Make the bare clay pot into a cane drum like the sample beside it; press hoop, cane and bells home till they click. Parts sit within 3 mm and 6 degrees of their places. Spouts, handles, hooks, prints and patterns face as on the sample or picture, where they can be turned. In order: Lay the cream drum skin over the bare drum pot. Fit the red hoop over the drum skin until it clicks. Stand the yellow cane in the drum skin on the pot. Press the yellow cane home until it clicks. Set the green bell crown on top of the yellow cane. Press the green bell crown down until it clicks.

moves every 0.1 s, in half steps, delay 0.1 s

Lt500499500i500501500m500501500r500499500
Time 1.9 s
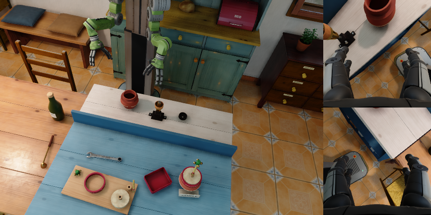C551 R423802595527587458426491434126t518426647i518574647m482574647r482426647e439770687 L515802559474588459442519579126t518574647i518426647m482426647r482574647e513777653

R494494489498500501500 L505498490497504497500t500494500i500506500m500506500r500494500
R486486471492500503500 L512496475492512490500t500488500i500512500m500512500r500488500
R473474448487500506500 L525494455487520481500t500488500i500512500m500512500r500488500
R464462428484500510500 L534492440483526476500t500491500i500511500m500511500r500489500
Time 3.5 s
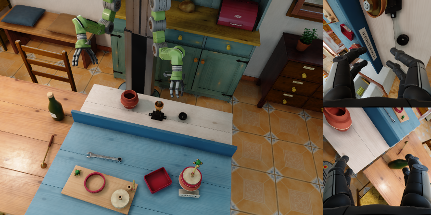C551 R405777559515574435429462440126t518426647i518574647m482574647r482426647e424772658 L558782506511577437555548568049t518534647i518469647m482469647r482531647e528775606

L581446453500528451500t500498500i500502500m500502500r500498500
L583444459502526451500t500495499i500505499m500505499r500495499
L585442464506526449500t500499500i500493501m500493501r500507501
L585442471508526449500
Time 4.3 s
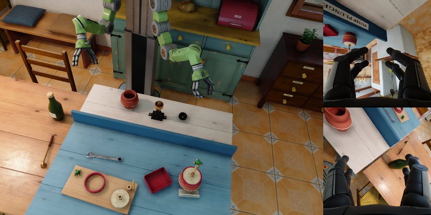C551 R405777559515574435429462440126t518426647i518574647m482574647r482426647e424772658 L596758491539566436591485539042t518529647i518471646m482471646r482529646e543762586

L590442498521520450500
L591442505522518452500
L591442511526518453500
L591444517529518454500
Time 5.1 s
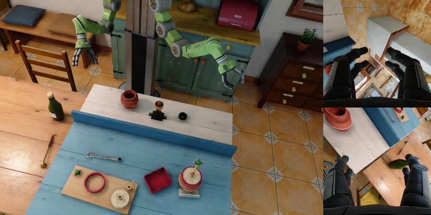C551 R405777559515574435429462440126t518426647i518574647m482574647r482426647e424772658 L634737496562557447567426498042t518529647i518471646m482471646r482529646e557747579

L585456545539512461500
L585458549541512465500
L582462554543512466500
L582464558546512467500
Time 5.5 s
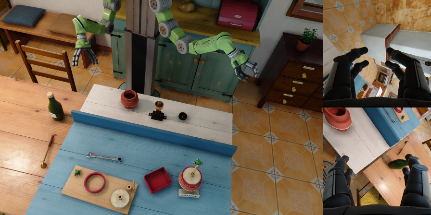C551 R405777559515574435429462440126t518426647i518574647m482574647r482426647e424772658 L653728505572554457544416468042t518529647i518471646m482471646r482529646e565740579

L579468564547512471500
L576472567548510473500
L574476572551510476500
L570480575552510478500
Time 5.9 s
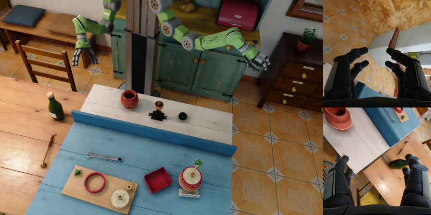C551 R405777559515574435429462440126t518426647i518574647m482574647r482426647e424772658 L673721521581551471521429433042t518529647i518471646m482471646r482529646e574732582

L567484578550510480500
L565490583554510484500
L562494587554510485500
L560498587553508488500
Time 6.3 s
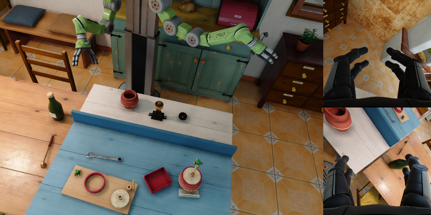C551 R405777559515574435429462440126t518426647i518574647m482574647r482426647e424772658 L686719536585550482509454412042t518529647i518471646m482471646r482529646e578728585

L553506585552508492500
L545510582549508496500
L534512569539506497500
L525510553529504498500
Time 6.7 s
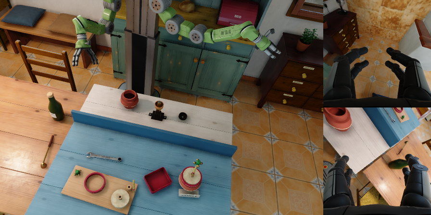C551 R405777559515574435429462440126t518426647i518574647m482574647r482426647e424772658 L697721553587550495501489401042t518529647i518471646m482471646r482529646e583726590

L514506533517504500500
hold
L498498505502500499500
hold
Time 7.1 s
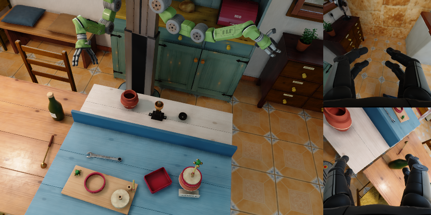C551 R405777559515574435429462440126t518426647i518574647m482574647r482426647e424772658 L700723558586550499499500400042t518529647i518471646m482471646r482529646e585725593

hold
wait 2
R498498505 L498496505
hold
hold
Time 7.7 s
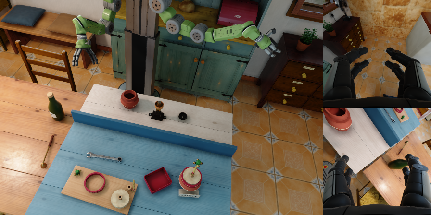C551 R405777560515574435429462440126t518426647i518574647m482574647r482426647e424772658 L699722559587550499499500400042t518529647i518471646m482471646r482529646e585725593

L497498503
B500501497
B499504490
B497509481
B495514471
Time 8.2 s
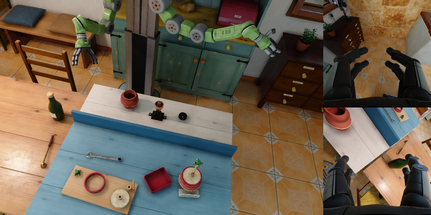C551 R403777561514574435428463442126t518426647i518574647m482574647r482426647e426772660 L698722555587550498497500400042t518529647i518471646m482471646r482529646e584725590

B494518461
B493522452
B492526444
B492529437
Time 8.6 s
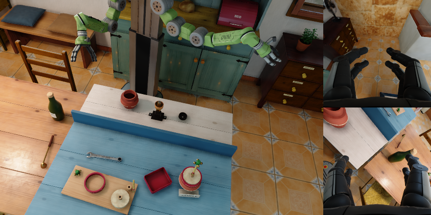C551 R401777569507574434422462449126t518426647i518574647m482574647r482426647e432772665 L693722533586550489487500401042t518529647i518471646m482471646r482529646e584725580

R499500503 B492532431
B491534426
B490536422
B490537419
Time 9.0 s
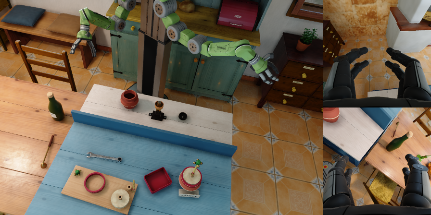C551 R396777587492574434413462468126t518426647i518574647m482574647r482426647e451772674 L673722485581550470465500406042t518529647i518471646m482471646r482529646e576725554

B490539417
B490539417
B490538419
B490536420
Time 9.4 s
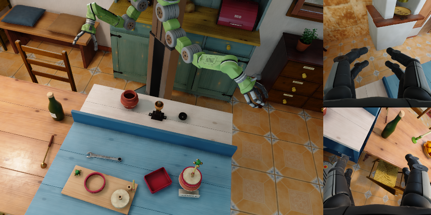C551 R397777605478574437408462488126t518426647i518574647m482574647r482426647e466772678 L645722447573550453446500416042t518529647i518471646m482471646r482529646e566725537

B490535424
B491533428
B492530435
B493527441
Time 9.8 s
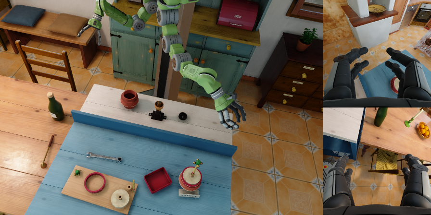C551 R401777625463574444408462511126t518426647i518574647m482574647r482426647e488772679 L602722410559550436426500432042t518529647i518471646m482471646r482529646e546725515

B493523449
B494520457
B495515466
B496511475
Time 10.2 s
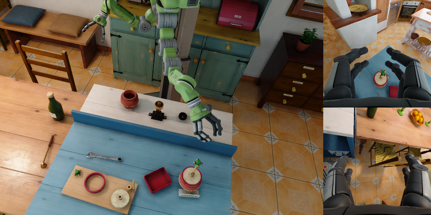C551 R406777636455574450411462524126t518426647i518574647m482574647r482426647e499772676 L573722394549550429417500444042t518529647i518471646m482471646r482529646e535726507

B498506485
hold
B500501499
B499501498
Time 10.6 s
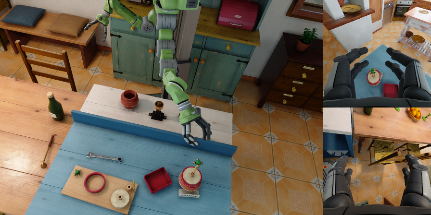C551 R407777639453574452412462528126t518426647i518574647m482574647r482426647e501772676 L565722391546550427415500447042t518529647i518471646m482471646r482529646e532726506

B499502496
B499503494
B499504493
B499504491
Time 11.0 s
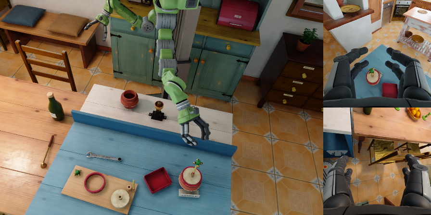C551 R408777640453574453412462529126t518426647i518574647m482574647r482426647e502772676 L563722390545550426415500448042t518529647i518471646m482471646r482529646e532725505

B498504490
B498505489
B498506488
B498506487
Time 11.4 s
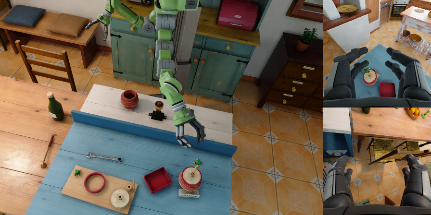C551 R409777642452575454413462531126t518426647i518574647m482574647r482426647e504772675 L557722387543550425413500450042t518529647i518471646m482471646r482529646e529725504

B498506485
B498507484
B498508484
B497508484
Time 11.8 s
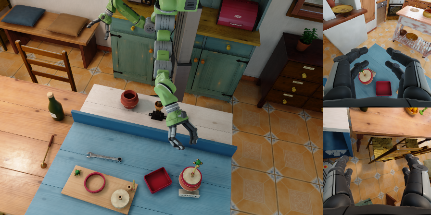C551 R411777645450574456414462535126t518426647i518574647m482574647r482426647e507772674 L548722384540550423411500454042t518529647i518471646m482471646r482529646e525725501

B497508483
B497508482
B498508482
B497508482
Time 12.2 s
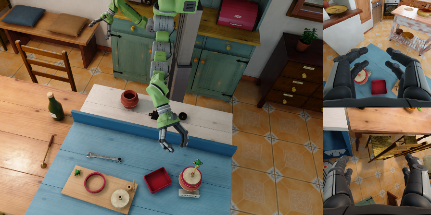C551 R414777648448574459416462539126t518426647i518574647m482574647r482426647e511772672 L538722381536550421409500458042t518529647i518471646m482471646r482529646e520725499

B497508482
B497508482
B498508482
B498508483
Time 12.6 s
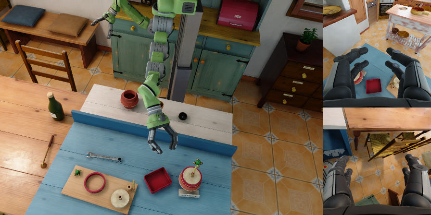C551 R416777652445574462418462544126t518426647i518574647m482574647r482426647e515772670 L526722378532550419407500463042t518529647i518471646m482471646r482529646e515725497

B498508483
B497507484
B497507485
B498506486
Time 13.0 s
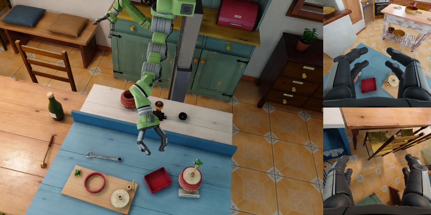C551 R419777654444575464420462548126t518426647i518574647m482574647r482426647e519772668 L515722376528550418405500468042t518529647i518471646m482471646r482529646e510725495

B498506487
B498505488
B498505490
B499504491
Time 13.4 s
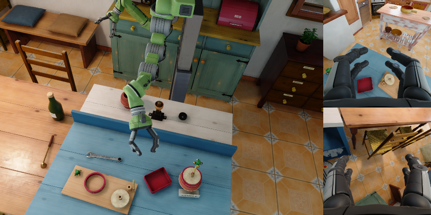C551 R422777657442574467422462551126t518426647i518574647m482574647r482426647e522772667 L506722375524550417404500472042t518529647i518471646m482471646r482529646e506725494

B499504492
B499503494
B499502495
hold
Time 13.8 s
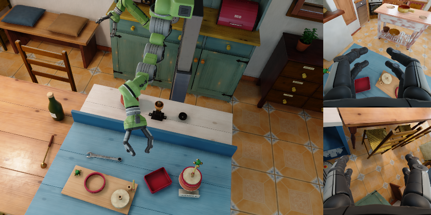C551 R423777658441574468424462552126t518426647i518574647m482574647r482426647e523772666 L501722374523550416403500474042t518529647i518471646m482471646r482529646e503725494

hold
hold
hold
hold
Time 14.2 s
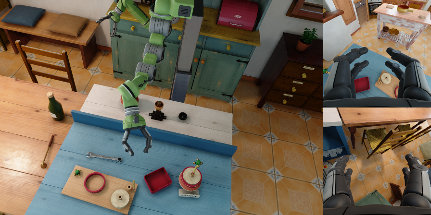C551 R423777659441574468424462553126t518426647i518574647m482574647r482426647e524772666 L500722374522550416403500475042t518529647i518471646m482471646r482529646e503726494

hold
hold
hold
hold
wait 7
